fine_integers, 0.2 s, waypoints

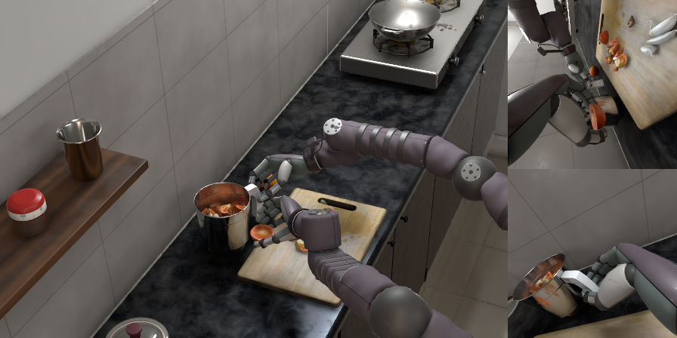R 881 -299 92, 30 83 -47, 94 -34 0, 14, tips 14 27 139, 20 55 140, 4 56 140, -13 55 136, -27 54 121. L 784 -138 123, 79 9 -60, -12 99 -1, 46, tips 16 -10 140, 21 -69 140, 4 -73 140, -12 -65 136, -27 -68 121. Camera 113 1130 1364, 38 -71 -59, -90 -44 -5
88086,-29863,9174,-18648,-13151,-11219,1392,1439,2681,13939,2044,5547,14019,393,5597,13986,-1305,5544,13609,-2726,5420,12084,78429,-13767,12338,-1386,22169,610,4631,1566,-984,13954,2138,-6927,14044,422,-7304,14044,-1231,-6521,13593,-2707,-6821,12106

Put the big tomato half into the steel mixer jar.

88077,-29860,9195,-18655,-13121,-11205,0,1657,4667,13364,1960,4551,13622,399,5104,13788,-1188,5097,13454,-2724,5426,12082,80365,-14892,16406,-1487,21182,565,3181,1535,-1525,13900,2112,-6468,13949,422,-6977,13967,-1234,-6601,13598,-2709,-6805,12103
